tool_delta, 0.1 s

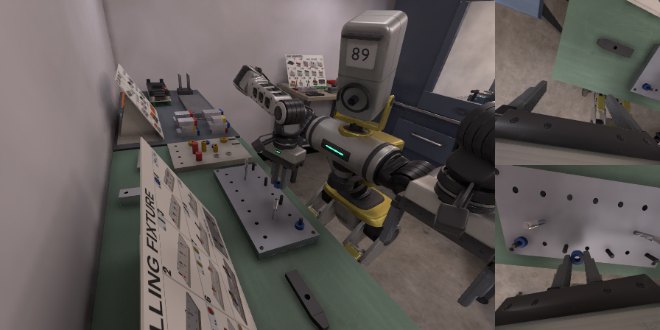R 114 386 580, 0 100 1, -68 -1 74, 23. L 285 295 244, 0 100 0, -47 0 88, 110. Base. Camera 449, 3 50 87, 100 -6 0

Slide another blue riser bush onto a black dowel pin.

R507479504501501500487 L500500500 B500500500
